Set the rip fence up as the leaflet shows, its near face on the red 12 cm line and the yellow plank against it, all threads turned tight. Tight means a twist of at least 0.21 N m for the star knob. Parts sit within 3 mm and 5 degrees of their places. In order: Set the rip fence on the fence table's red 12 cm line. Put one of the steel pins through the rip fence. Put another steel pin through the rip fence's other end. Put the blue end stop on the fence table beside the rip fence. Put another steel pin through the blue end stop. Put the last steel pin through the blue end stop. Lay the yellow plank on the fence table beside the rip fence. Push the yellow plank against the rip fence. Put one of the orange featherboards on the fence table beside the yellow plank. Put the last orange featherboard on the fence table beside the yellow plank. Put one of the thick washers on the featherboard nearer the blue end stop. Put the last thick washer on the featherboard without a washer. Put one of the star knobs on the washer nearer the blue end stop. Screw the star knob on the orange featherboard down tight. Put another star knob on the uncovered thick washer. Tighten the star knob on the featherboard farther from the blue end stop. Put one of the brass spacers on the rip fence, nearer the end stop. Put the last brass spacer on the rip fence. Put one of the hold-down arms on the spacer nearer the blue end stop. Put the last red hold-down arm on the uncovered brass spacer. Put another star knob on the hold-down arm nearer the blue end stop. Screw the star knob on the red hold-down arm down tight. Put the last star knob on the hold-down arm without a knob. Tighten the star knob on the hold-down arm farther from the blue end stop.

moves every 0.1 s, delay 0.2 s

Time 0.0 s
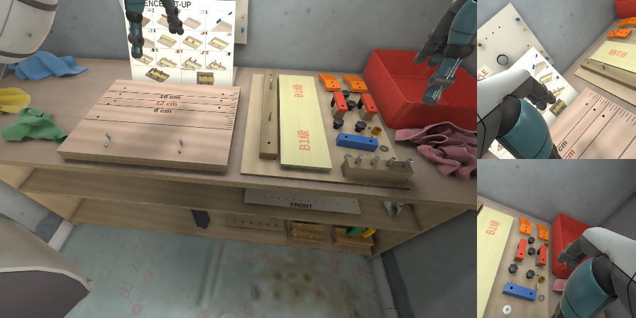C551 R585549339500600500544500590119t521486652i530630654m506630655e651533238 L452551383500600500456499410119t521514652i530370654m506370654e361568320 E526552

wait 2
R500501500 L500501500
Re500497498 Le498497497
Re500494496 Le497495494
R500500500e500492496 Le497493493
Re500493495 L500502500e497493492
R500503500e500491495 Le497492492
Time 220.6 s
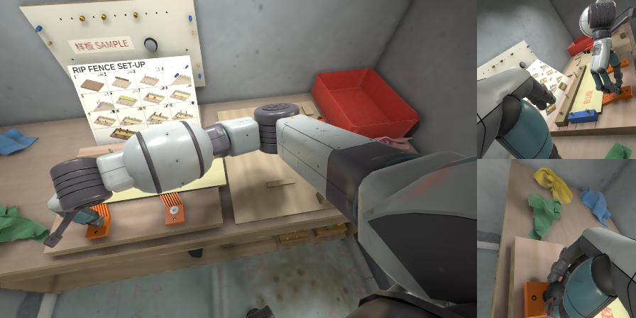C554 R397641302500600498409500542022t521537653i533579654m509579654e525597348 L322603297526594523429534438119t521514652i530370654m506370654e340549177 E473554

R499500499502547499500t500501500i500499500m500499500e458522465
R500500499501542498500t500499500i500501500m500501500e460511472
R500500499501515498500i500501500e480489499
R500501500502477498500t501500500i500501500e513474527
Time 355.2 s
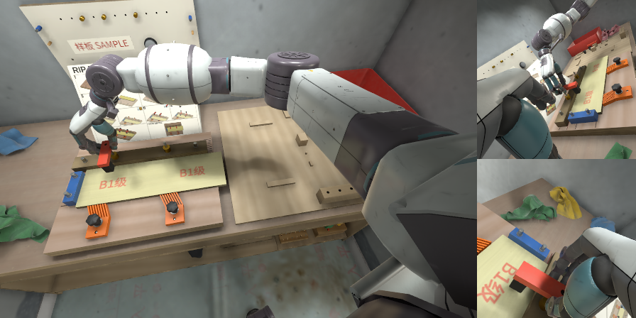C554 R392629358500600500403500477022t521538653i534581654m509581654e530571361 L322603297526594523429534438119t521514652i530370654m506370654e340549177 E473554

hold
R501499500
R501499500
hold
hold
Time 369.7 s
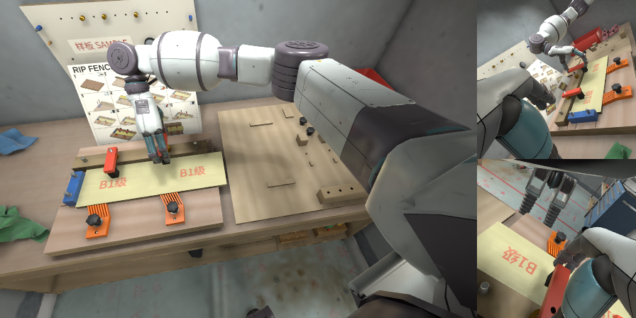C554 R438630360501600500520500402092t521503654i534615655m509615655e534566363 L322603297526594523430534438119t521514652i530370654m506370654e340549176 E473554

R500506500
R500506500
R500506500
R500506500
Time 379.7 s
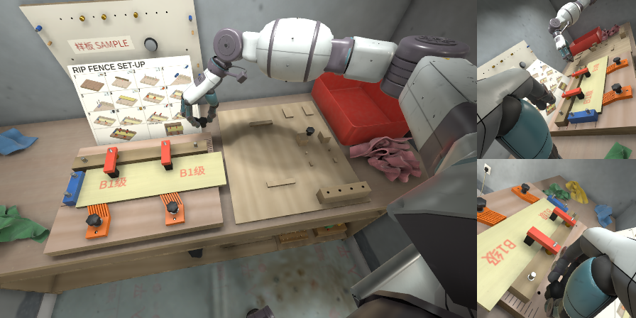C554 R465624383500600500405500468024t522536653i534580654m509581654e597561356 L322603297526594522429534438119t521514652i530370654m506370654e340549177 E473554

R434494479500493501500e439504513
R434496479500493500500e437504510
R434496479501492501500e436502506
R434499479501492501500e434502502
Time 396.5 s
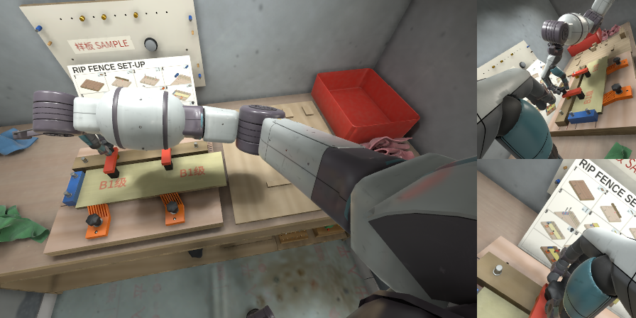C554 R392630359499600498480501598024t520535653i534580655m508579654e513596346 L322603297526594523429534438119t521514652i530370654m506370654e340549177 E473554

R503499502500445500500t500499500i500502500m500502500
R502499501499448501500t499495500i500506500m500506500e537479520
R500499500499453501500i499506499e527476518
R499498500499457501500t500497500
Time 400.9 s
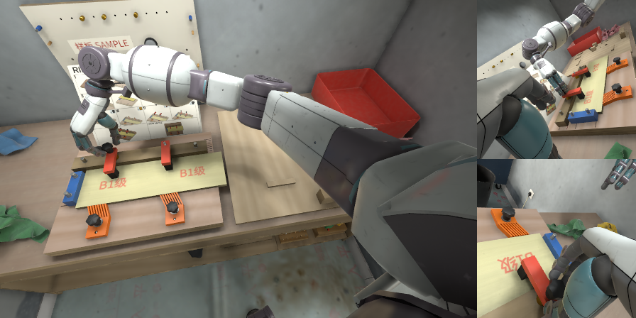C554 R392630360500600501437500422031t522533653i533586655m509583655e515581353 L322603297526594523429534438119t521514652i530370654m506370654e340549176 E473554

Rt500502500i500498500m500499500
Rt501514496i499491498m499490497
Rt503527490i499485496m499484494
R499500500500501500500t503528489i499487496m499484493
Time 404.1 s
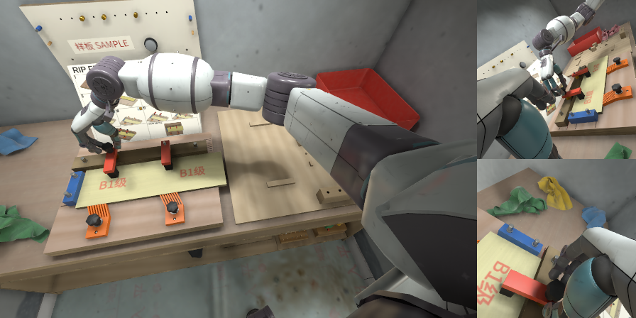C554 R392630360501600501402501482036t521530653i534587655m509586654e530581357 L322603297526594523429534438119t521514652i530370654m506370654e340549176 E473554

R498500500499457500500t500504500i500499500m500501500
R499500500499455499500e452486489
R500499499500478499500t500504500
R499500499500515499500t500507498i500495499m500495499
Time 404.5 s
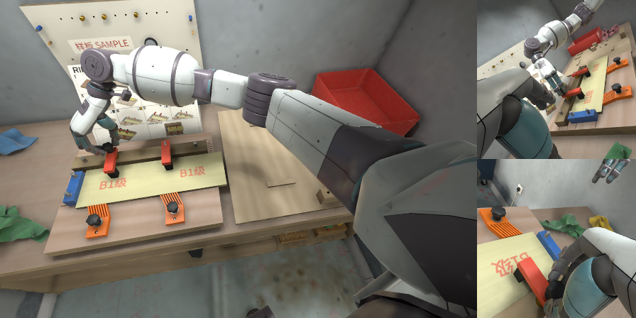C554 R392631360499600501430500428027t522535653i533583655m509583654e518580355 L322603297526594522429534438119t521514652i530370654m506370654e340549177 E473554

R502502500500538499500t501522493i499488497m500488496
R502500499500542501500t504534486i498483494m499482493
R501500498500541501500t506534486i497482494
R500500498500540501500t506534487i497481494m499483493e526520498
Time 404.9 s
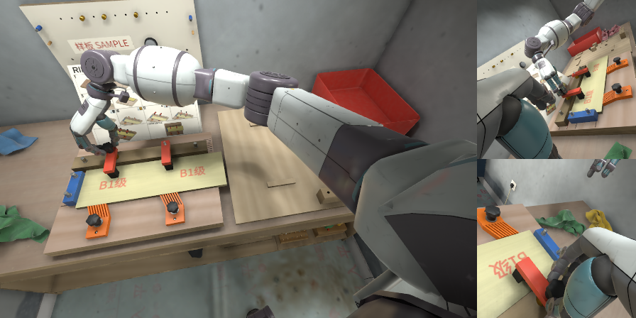C554 R392631360501600501416501446022t520538652i534581654m509580654e519580355 L322603297526594523430534438119t521514652i530370654m506370654e340549176 E473554

R499500498500540501500t506533487e518524494
R499500498500540501500t506532488i497482495m500485494
R499500499501540500500t506530489i498484495m500486495
R500500499501541500500t506528490i498485495m500487495
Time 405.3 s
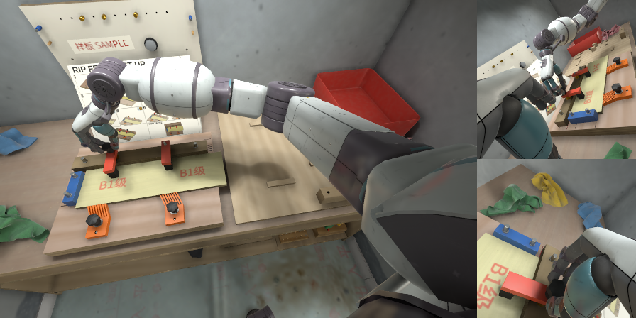C554 R392631360501600499400501502021t520539652i534580654m508579654e530586355 L322603297526594523430534438119t521514652i530370654m506370654e340549177 E473554

R499500499501543500500t505525491i498486495m500488495
R499500499501548500500t504523492i497487496m500489496
R498500499501554500500t503519494i498490497m499492497
R498500499502556499500t501507498i499496499m500497499e453513478
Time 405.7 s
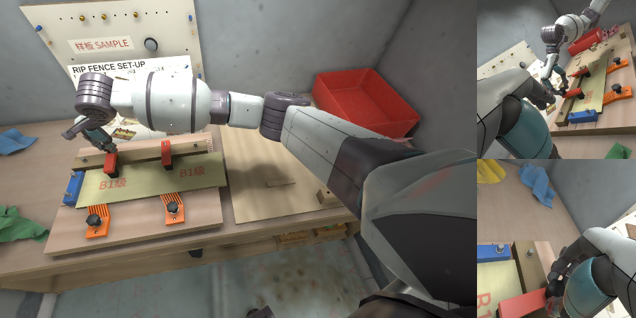C554 R392631359501600499420501560021t521538653i534580654m509579654e529592353 L322603297526594523429534438119t521514652i530370654m506370654e340549176 E473554

R498500499502552499500t500501500i501500500m500501500
R499499500502515499500t500500499i500501500
R500499500501472499500t501500500m500501500e524491514
R502498502500449500500i500501500
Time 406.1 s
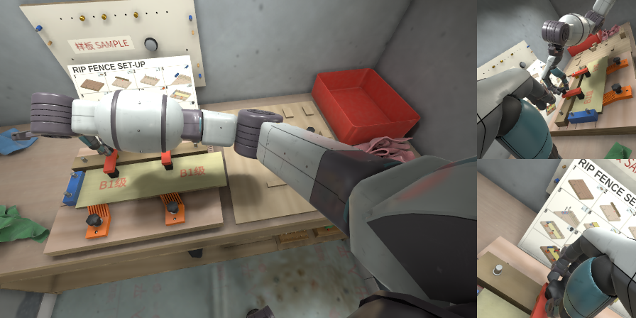C554 R392631359499600499480501598024t520536653i534581654m509581654e512598344 L322603297526594523429534438119t521514652i530370654m506370654e340549177 E473554

R503498502500445500500t500499500i500503500m500502500e543484521
R501499501500449501500t499495500i500505500m500506500e535478521
R499499500499454501500i499505500
R499499500498458501500t500496500m500503500e515481512
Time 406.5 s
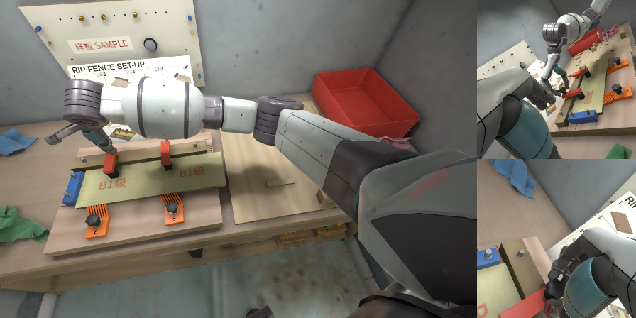C554 R392631359502600501427501569027t522535653i534584655m509582654e524593351 L322603297526594523429534438119t521514652i530370654m506370654e340549176 E473554

R499499501498460501500i499500500
R500499502498462501500i500498500
R500500501498463501500t500502500m500498500
R499500501499462501500t500505500i500495500m500495500
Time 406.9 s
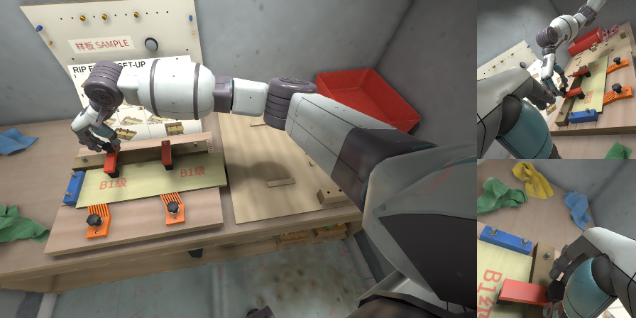C554 R392631360501600501400501504037t521530653i533588655m509587654e531584357 L322603297526594523430534438119t521514652i530370654m506370654e340549177 E473554

R499500500499461500500t500508500i500495500m500492500
R498499500499460500500t500503500i500495500m500495500
R498499500499457500500t500502500i500501500m500501500
R499499500499459499500t500503499i500497499m500498499
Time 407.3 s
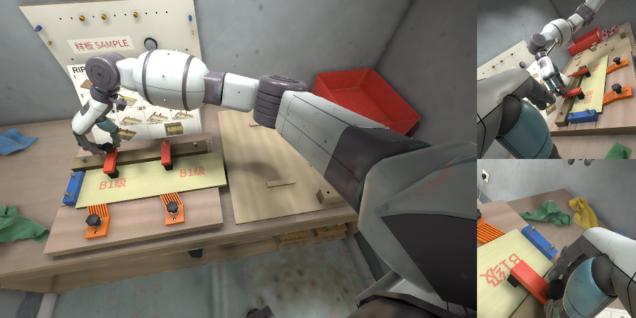C554 R392631360500600501413501450026t521536653i534583655m509581655e525583356 L322603297526594523429534438119t521514652i530370654m506370654e340549176 E473554

R500500499500488499500t502518495i499490497m500491497e485492498
R500501499500524499500t503530489i498483495m499484494
R502501500500541499500t504536486i498483495m499484493
R502501500500542500500i497482494m499484493
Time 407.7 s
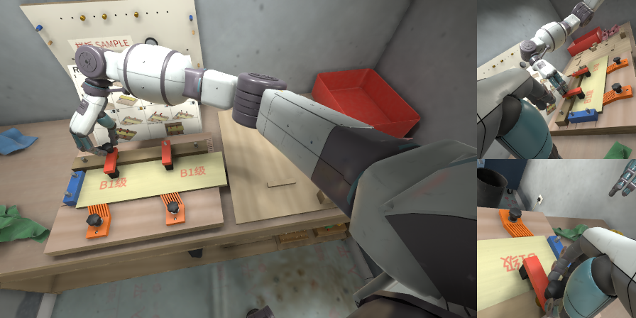C554 R392631360500600501434501425023t522537652i534581654m509579654e512579353 L322603297526594523430534438119t521514652i530370654m506370654e341549177 E473554

R501501499500540501500
R500501499500539501500e527509502
R500501499500538500500t504532488i498483495m500485494
R500501499500538500500t504531488m500486494
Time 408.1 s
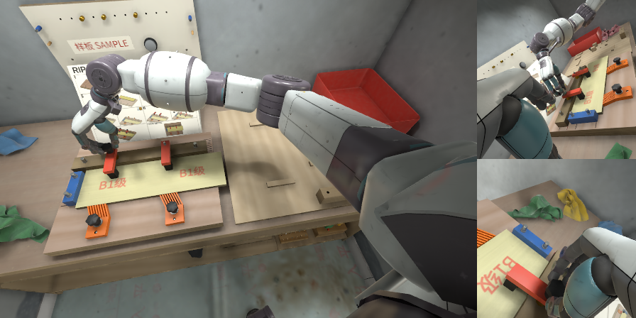C554 R392631360501600500403501476021t521539652i534581654m508578654e526582356 L322603297526594523429534438119t521514652i530370654m506370654e340549177 E473554

R500501499501539500500t504529489i497484495
R500501499501541500500t504527490i497486496m500487495
R499501499501542500500t503525491m500488495
R499501499501547500500i498486496
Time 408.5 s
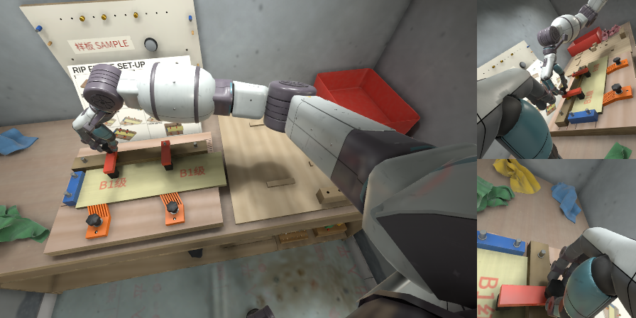C554 R392631360501600499405501532021t521538652i534581654m508578654e531586356 L322603297526594523429534438119t521514652i530370654m506370654e340549177 E473554

R499501499501551500500t502521493i498488497m500491496
R498502500501554499500t501509498i499495499m500496499e455513480
R498501500501553499500t499500500i499500500m499500500
R499501500502520499500t500501500i500501500m500501500
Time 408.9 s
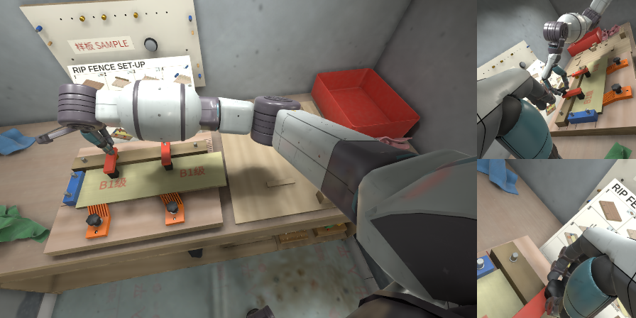C554 R392631359500600499440501580021t521538652i535581654m509578654e523593351 L322603297526594523429534438119t521514652i530370654m506370654e340549177 E473554

R499500500502476499500t501501500i500502500m500501500e520492512
R501499502501452500500t501500500m501501500
R503499502500447500500t501499499i500503500m500502500e543484521
R501499502499449501500t500495499i500505500m500506500e535479519
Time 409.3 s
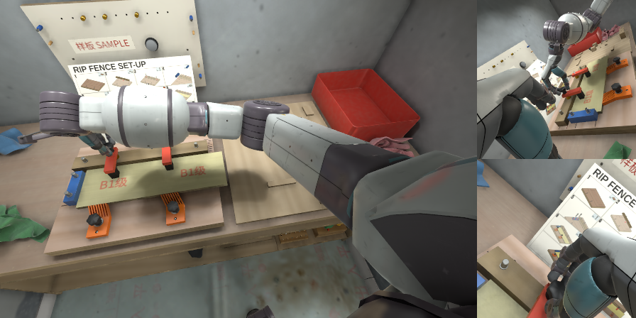C553 R392631359501600500462501593026t521535653i534582654m508580654e517594348 L322603297526594523430535438119t521514652i530370654m506370654e341549177 E473554

R499499501499454501500i499504500e526476517
R499499501499458501500t500496501i499503500
R499500501498460501500i499500500
R500499501498462501500i500499500
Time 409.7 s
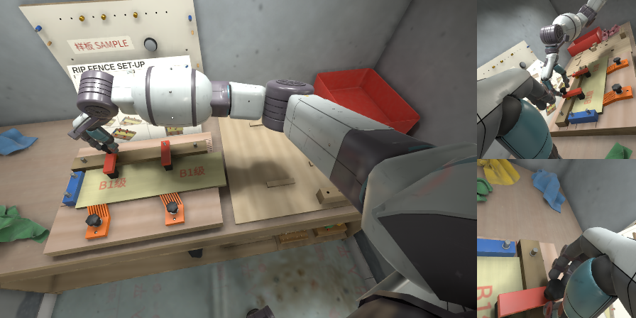C554 R392631359502600501407501536036t522531652i534587654m509586654e530585356 L322603297526594523429534438119t521514652i530370654m506370654e340549176 E473554

R500498501498463501500
R499498501498463501500i500499500
R498499500499462501500
R498500500499462500500t500502500i500499500m500499500
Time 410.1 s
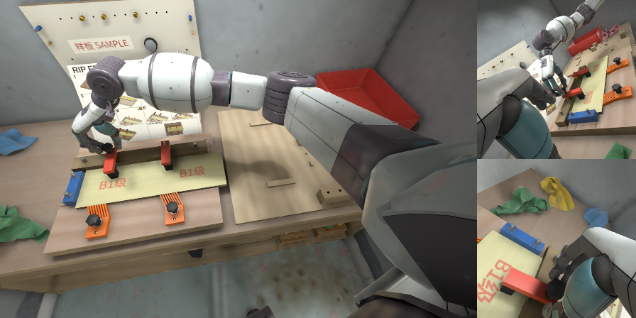C554 R393631360501600501402501480037t522530653i534587654m509586654e530581358 L322603297526594523429534438119t521514652i530370654m506370654e340549176 E473554

R498500500499459500500t500505500i500496500m500496500e460491492
R499500500499455500500t500505500i500495500m500492500
R499499500500465500500t500505500i500495500m500496500
R499500499500484499500t500504500i500501500m500502500
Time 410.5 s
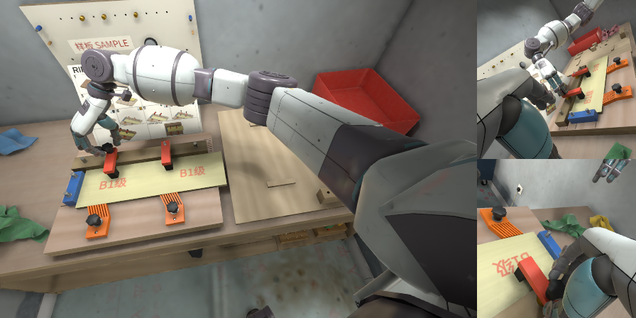C554 R392631360500600500424500435033t522532653i534585654m509585654e518579355 L322603297526594523429534438119t521514652i530370654m506370654e340549176 E473554

Rt500504500i500502500
Rt500507498i499495499m500496499
Rt502521493i499487497m500487496
Rt504533487i498481494m499482493
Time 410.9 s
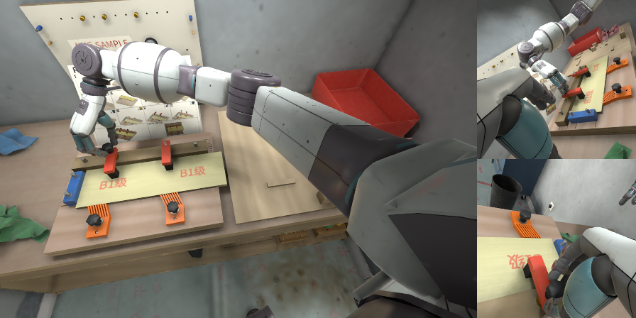C554 R392631360500600500448500415027t522536654i534584655m509584654e508577353 L322603297526594523430534438119t521514652i530370654m506370654e340549177 E473554

R499499500500504500500t504534486i498482494m499482493e505496503
R499499500500520499500t503528490i498486496m499486495e523498510
R500500500500536499500t503529489i497485496
R500500500500542501500t503531487i497485495m500486494
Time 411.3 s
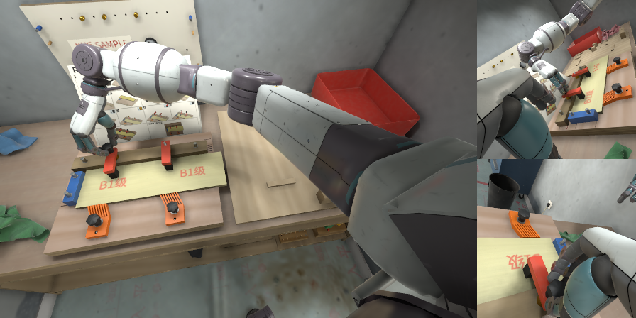C554 R392631360500600500443501418021t522539653i534580654m508579654e509576353 L322603297526594523430534438119t521514652i530370654m506370654e340549177 E473554

R500500500500540501500t503529489m500487495e539501510
R500500500500538501500t502526490i498486495m500488495
R499500499500537501500t502525491i498487496e523515499
R500500499500538501500t502525491i498488496m500489496e515532490
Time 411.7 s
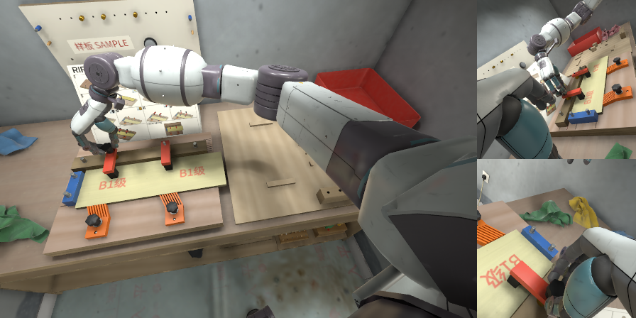C554 R392631360501600500410501457021t522539653i534580654m508579654e524577358 L322602297526594523429534438119t521514652i530370654m506370654e340549176 E473554

R500500499500539501500t502525492i498489497m500490496
R500500499501540500500t503525491
R500500499501541500500
R499500499501542500500
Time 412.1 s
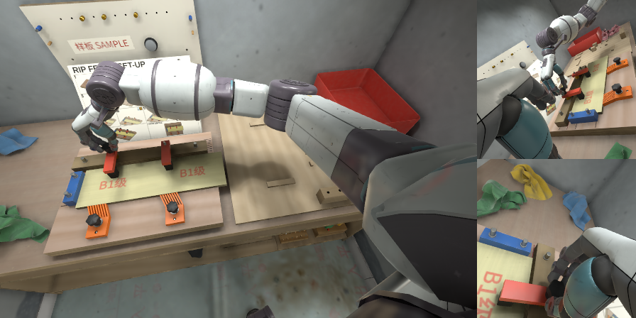C554 R392631359500600499401500512021t521538653i534579654m509579654e532585356 L322603297526594523430534438119t521514652i530370654m506370654e340549177 E473554

R499500499500546499500
R499500500500551499500t502521493i498490497m500490496
R499501499501554499500t501508498i499496499m500496499
R499500499501551498500t500499500i500501500m499500500e451509478
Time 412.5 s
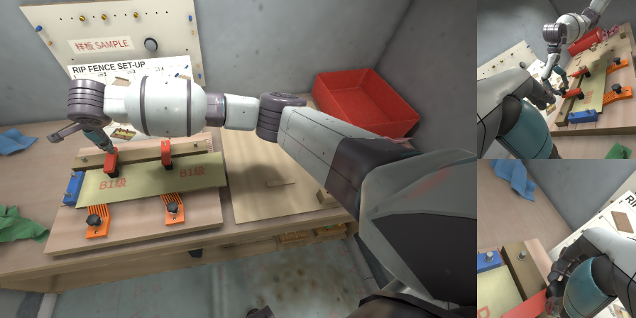C554 R392631359499600498427501569021t521538652i534580654m509580654e526592352 L322603297526594523429534438119t521514652i530370654m506370654e340549177 E473554

R500500499501515498500m500501500
R500499500501472498500i500501500m500501500
R503499501501450499500t501500500i500501500m501501500e542486522
R503500501500446500500t500498500i500503500m500502500
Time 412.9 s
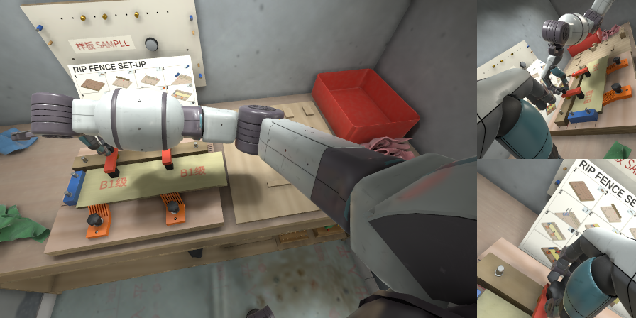C553 R392630359499600499476501597025t521536653i534581654m508582654e513596346 L322603297526594523430534438119t521514652i530370654m506370654e341549177 E473554

R502500501499449500500t499495500i500505500m500505500e534478519
R500500501499454500500t499494500i500505500e524476517
R499499501499458501500t500496500i500503500m500502500
R500501501498460501500i499500500
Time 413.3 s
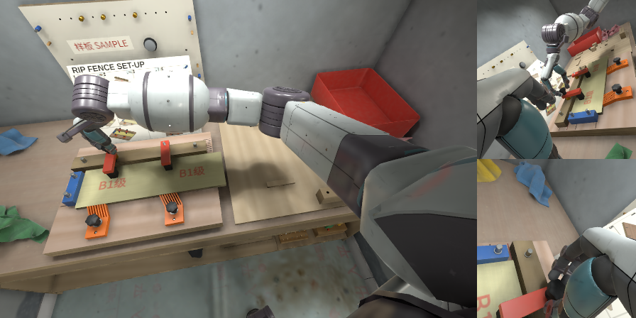C554 R392631359501600500417500556031t522533653i534584654m509584654e527589354 L322603297526594523429534438119t521514652i530370654m506370654e340549176 E473554

R500500502498461500500
R500500501498462500500t500502500i500498500m500498500
R499500500499462500500t500506500i500495500m500495500
R499500500499461500500t500509500
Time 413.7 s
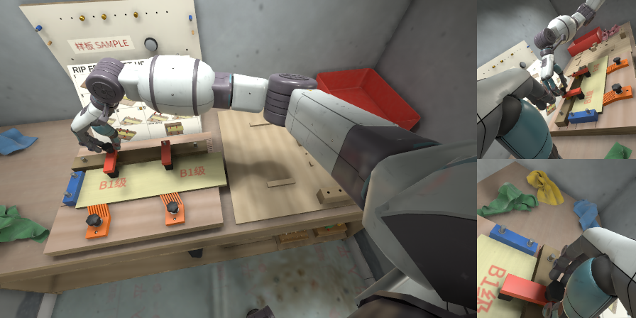C554 R392630360501600501400501492036t521530653i533586654m509586654e531582357 L322603297526594523429534438119t521514652i530370654m506370654e340549176 E473554

R499499500499460500500t500503500i500495500m500495500
R499500500499457499500t500503500i500495500m500495500
R499500500499456499500i500498499m500499499e452485489
R499501499499484499500t501517495i499492497m500493497
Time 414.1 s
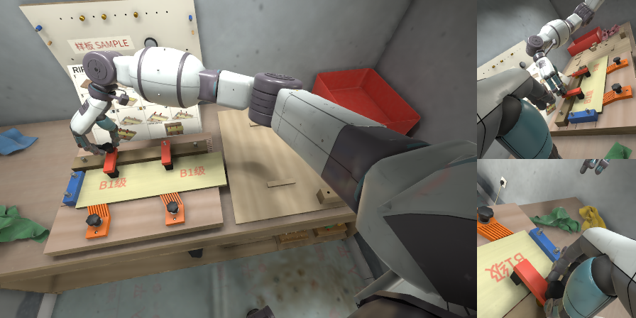C554 R392630360500600501416501445026t522536653i534582655m509582654e522581356 L322603297526594523429534438119t521514652i530370654m506370654e340549176 E473554

R500501499499521499500t503531489i498486495m500488494
R502502499499540500500t503537485i498484495m499486494
R502501499500542501500i497483495m499485494e540505509
R501501498500540500500t505535486e533510504
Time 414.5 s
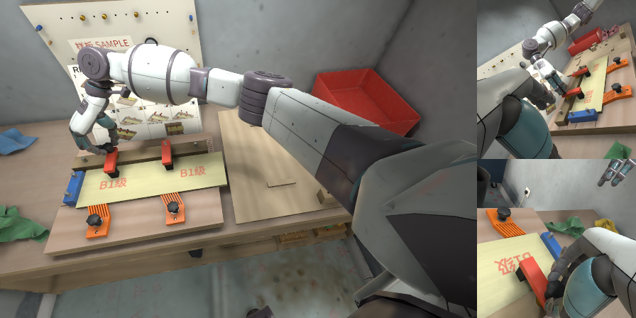C554 R392631360501600500423501436021t521538653i534580654m509579653e516579354 L322603297526594523430534438119t521514652i530370654m506370654e341549177 E473554

R500502498500539500500e524523496
R500502499500539500500t506533487i498484495m500485494
R500502499500539500500t506530489i498486496m500487495
R500502499501540500500t506528490i498487496m500488495
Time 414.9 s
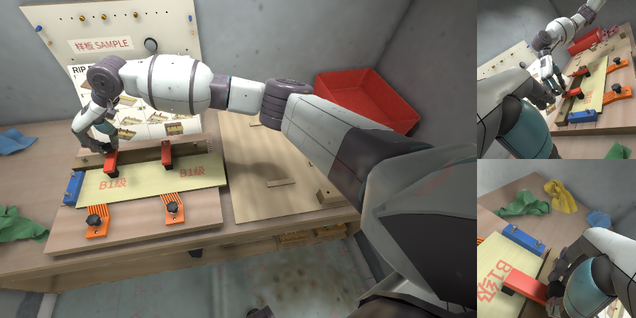C554 R392631360501600499400501490021t520538652i533579654m508579653e529585356 L322603297526594523430534438119t521514652i530370654m506370654e340549177 E473554

R500502498501542500500t505527491m499489496
R499502498501544500500t504526491i498488496
R499502498500548499500t504525492
R499502499500552499500t503519494i499491497m500492497
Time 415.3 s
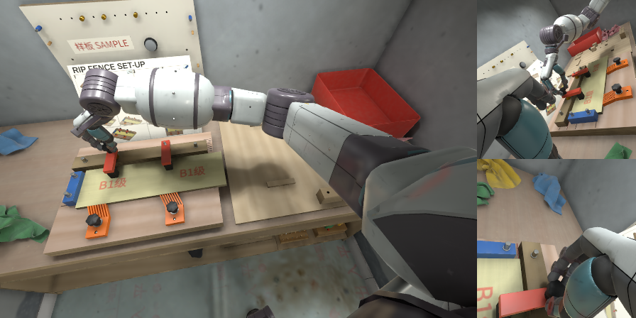C554 R392630359500600499413500549021t521538653i534580654m508579653e530590354 L322603297526594523429534438119t521514652i530370654m506370654e340549176 E473554

R498502499501555499500t501506498i499497499m500497499
R499502499501548498500t501500500i500501500m500501500
R499501499501510498500t501500500e487499496
R500500499501469498500t501500500i500501500m500501500
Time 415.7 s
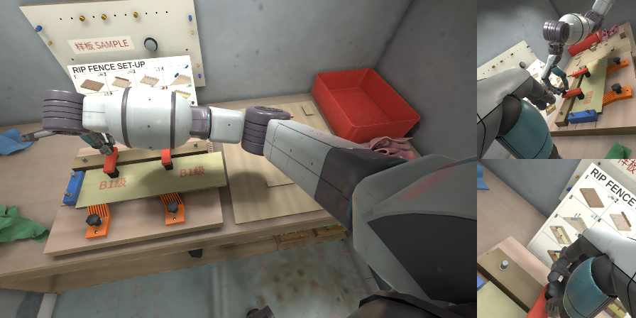C554 R392630359498600499471501596023t520536653i534580654m508579653e517597346 L322603297526594523429534438119t521514652i530370654m506370654e340549177 E473554

R503500501501448499500i500501500e543485523
R503500501500444500500t499498500i500503500m500503500
R501499501499449500500t499494500i500506500m501506500e533477520
R500501500498455500500i500506500
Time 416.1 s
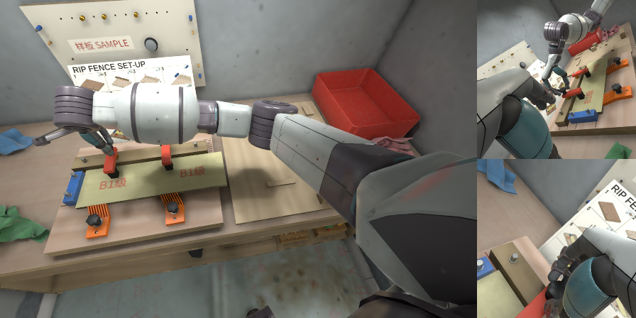C554 R392630359501600501433500574027t521535653i534582654m508581654e521595349 L322603297526594523429534438119t521514652i530370654m506370654e340549176 E473554

R499500501498458501500t500497500e513481511
R500501501498460501500i500500501
R500499502499462501500t501500500i500498500m500500501
R500500501498462500500t501503500m500499501
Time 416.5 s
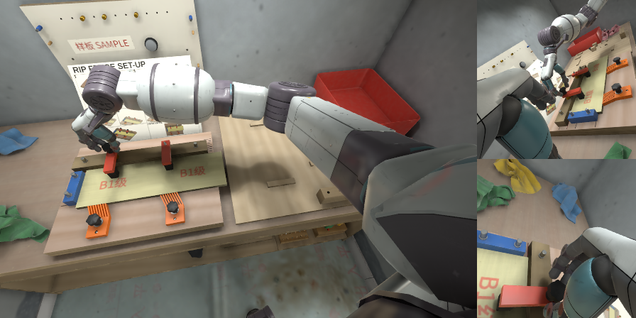C554 R392631359501600501403501524038t521530653i534588654m509586654e531586356 L322603297526594523430534438119t521514652i530370654m506370654e340549177 E473554

R499500501498462500500t501507501i500496500m500495501
R499500500499461500500t500509500i500493500m500495500
R499500499499459500500t500504500i500495500m500494500
R499499500499456499500t500504500i500495500m500498500
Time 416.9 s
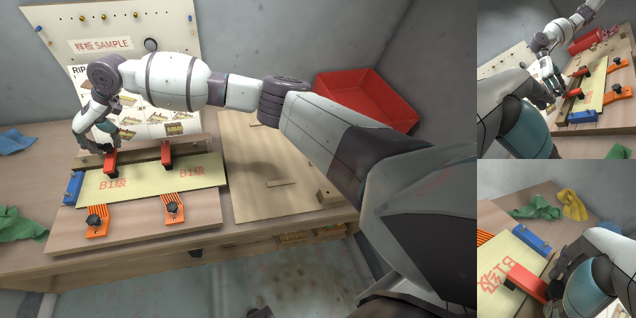C554 R392631360500600500407500463030t522534653i534585655m509584655e527583356 L322603297526594523429534438119t521514652i530370654m506370654e340549177 E473554

R499499500499460499500t501511497i499495499m500494498
R499500499499491499500t502525491i498488496m499488494e489494499
R500501499500526499500t503533487i497484495m499484493
R502501499500541500500t503530488i498487495m499488495
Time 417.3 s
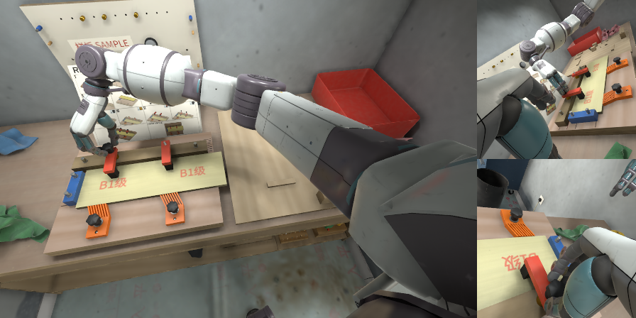C554 R392631360500600500440500420023t522537653i534581655m509580654e511580353 L322603297526594523429534438119t521514652i530370654m506370654e341549177 E473554

R501500499500541501500t503531488i498485495m500487495
R500501499500540501500t503530489e531509503
R500501499500539500500
R500500499500538500500
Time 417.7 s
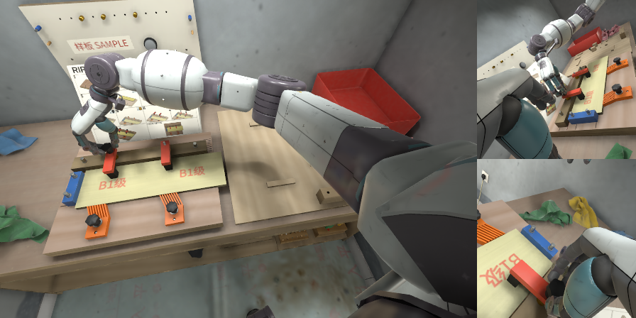C554 R392631360501600500407501464021t522539653i535581654m509580654e523582356 L322602297526594523429534438119t521514652i530370654m506370654e340549176 E473554

R500501499500537501500t503528490i497486496m499487495
R500501499500538501500
R500501499500540500500t503526491i497487497m499488496
R499501499501542499500
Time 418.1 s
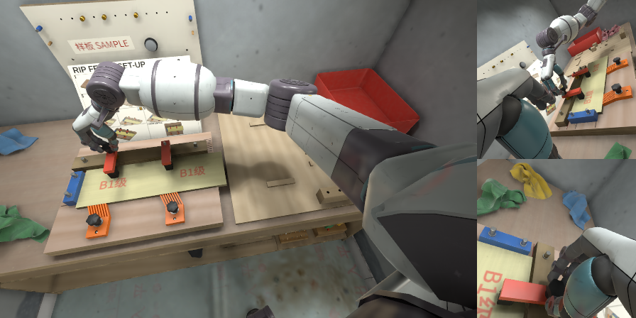C554 R392631360501600499401501513021t521539653i535580654m509580654e532585356 L322603297526594523430534438119t521514652i530370654m506370654e340549177 E473554

R499501500501546499500t503525491i498487496m500489496
R499501500501551499500t502520494i498490497m500491497
R499502500501554499500t501508498i499496499m500497499e454513480
R499501500501551499500t501500500i500501500m499500500
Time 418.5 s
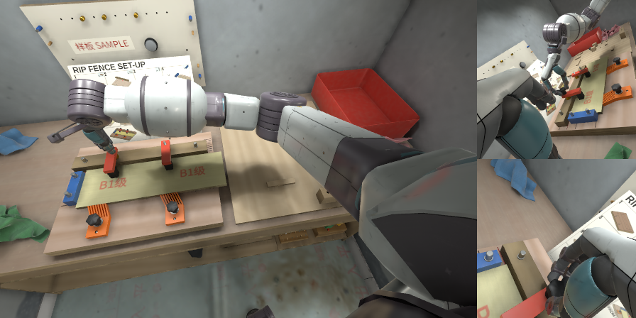C554 R392631360499600499434501575021t521539653i534580655m509580654e526591352 L322603297526594523429534438119t521514652i530370654m506370654e340549177 E473554

R500501500501515498500t500500499m500501500
R500500500501472498500t500501500i500502500m500501500e523490513
R502499501500450499500t500500499m500501500
R503499501499446500500t500499500i500503500m500503500e542484520
